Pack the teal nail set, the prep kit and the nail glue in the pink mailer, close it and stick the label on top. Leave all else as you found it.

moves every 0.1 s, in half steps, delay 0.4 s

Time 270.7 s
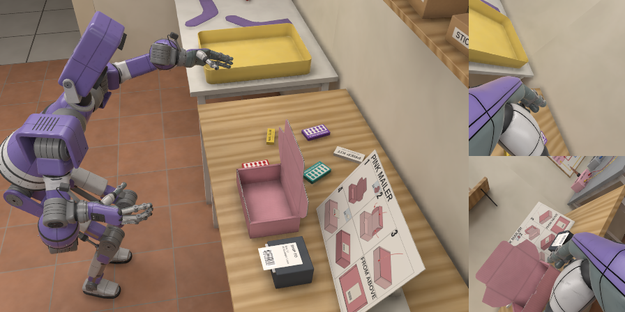C543 R423748476568510573572507431096t515488623i521606624m504606625r487607622e351809485 L487717607588515454459473413096t515512623i521394624m504394625r487393622e426744666

hold
R500496500e490494498 L500496500e504506494
R500486500e473482491 L498484501e510518479
R498474501e462466488 L497472499e512520467
R497462499e463456489 L499462498e511510463
R499452498499500498500e466446486 L500452500e509500460
R500446500e472444480 L500446500499500498500e512494456
R500452500e480450483 L500452500e506488463
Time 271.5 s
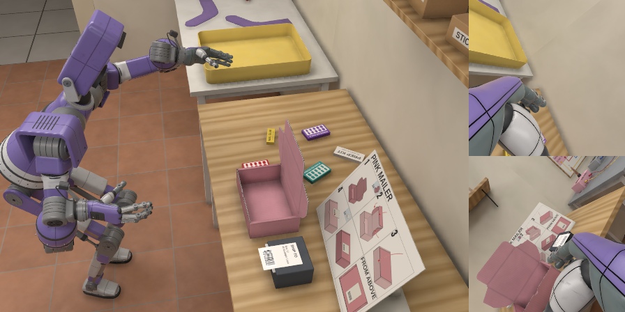C543 R423745476568510573573507432096t515488623i521606624m504606625r487607622e346805483 L486713607587515454459473413096t515512623i521394624m504394625r487393622e428747662

R500458500e484456490 L500460500e504484471
R500464500e487460496 L500464500e501482475
R500462500e487460496 L500462500e501482475
R500460500e488458495 L500460500e500480473
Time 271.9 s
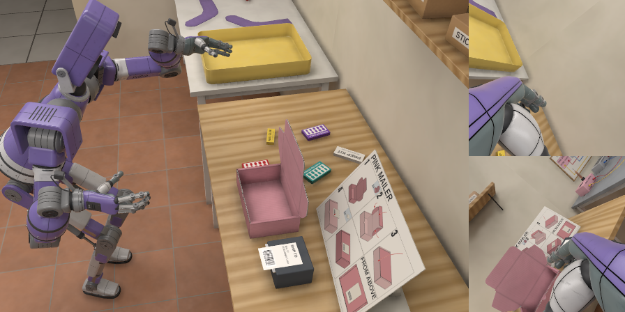C543 R423734476568510573573506432096t515488623i521606624m504606625r487607622e340793479 L486702606587515454459473413096t515512623i521394624m504394625r487393622e430745653

R500460500e488456495 L500458500e500478473
R500462500e489458496 L500462500e500480473
R500460500e488456495 L500460500e500478469
R500458500e487454493 L500458500e499476467
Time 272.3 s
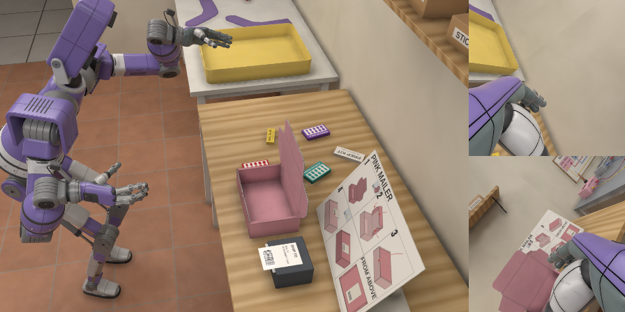C543 R423725476568510573573506432096t515488623i521606624m504606625r487607622e338784478 L486693607587515454459473413096t515512623i521394624m504394625r487393622e430741648

R500462500e487456496 L502464499e496480469
R500462500e485456496 L502462499e495482462
R502466499e484456499 L502466499e492486457
R502474499e482460504 L502478499500498500500e487494457
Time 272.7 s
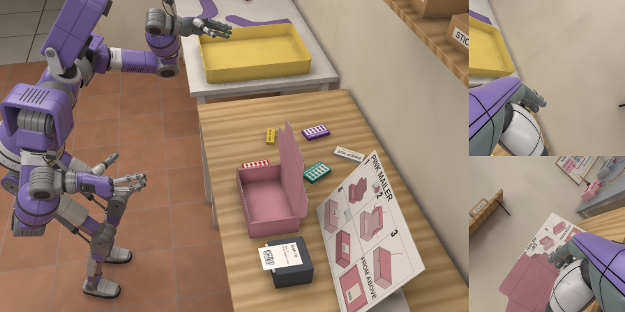C543 R423716476568510573573506432096t515488623i521606624m504606625r487607622e335774476 L486684607587515454459473413096t515512623i521394624m504394625r487393622e430736641

R500492500501500502500e482476504 L502494499501498502500e489506456
R500500500e488490499 L502500499e496510466
Le501506484
hold
